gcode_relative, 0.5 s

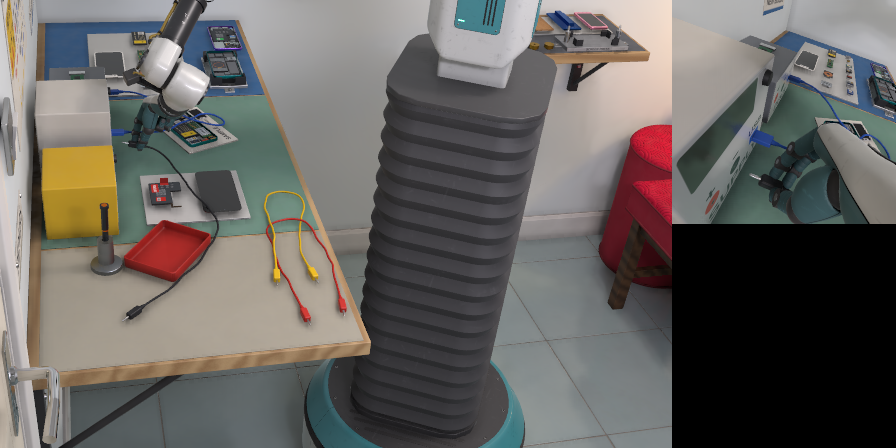R 211 -636 54, 18 -32 -93, -86 -50 0, 5, tips 15 36 124, 24 56 125, 5 56 125, -10 42 56, -22 42 51. Base. Camera 1749 163 1020, -81 -19 -56, -28 96 8

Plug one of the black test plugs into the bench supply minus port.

G91 G1 X5.2 Y-12.0 Z5.0 A12.8 B6.7 C-4.5 S0.0
